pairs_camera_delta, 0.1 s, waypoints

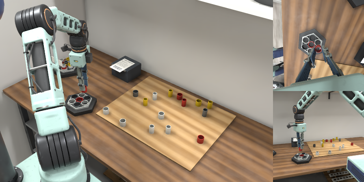R -243 -31 1372, 0 80 60, 22 -59 78, 26. Base. Camera 907, 1 -80 -60

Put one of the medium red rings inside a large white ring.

position x=-11 y=+3 z=+7 rotation rx=+0.3 ry=-1.8 rz=-1.0 grip=-5 | base forward=+0 left=+0 turn_left=+0.0
